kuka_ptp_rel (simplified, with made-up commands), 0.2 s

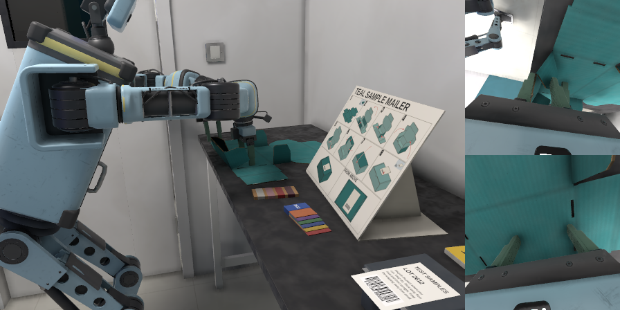R joints 115 0 -97 69 -94 81 -111, 548 49 845, 6 0 -100, 1 -100 0, 93. L joints 108 58 -84 113 -78 66 -40, 465 183 896, -1 -49 -87, 100 -1 0, 32. Torso joints 386. Base. Camera 187 -1104 1235, 25 92 -30, 96 -27 -5

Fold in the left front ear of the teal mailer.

R: PTP_REL {A1 -0.04, A2 -0.02, A3 0.00, A4 -0.14, A5 0.02, A6 -0.02, A7 -0.12}
R: GRIP(94.0)
L: PTP_REL {A1 1.63, A2 1.75, A3 1.48, A4 1.62, A5 1.70, A6 2.30, A7 0.64}
L: GRIP(31.6)
